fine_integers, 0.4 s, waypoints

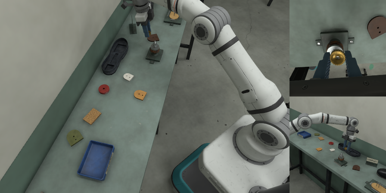R 739 17 137, -16 -13 -98, 62 -79 0, 28. Camera 105 509 736, 46 -33 -82, -60 -80 -1
73875,1744,13734,28892,10010,-2982,2827

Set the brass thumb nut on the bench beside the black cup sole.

79022,3308,11626,30570,6429,-747,1973
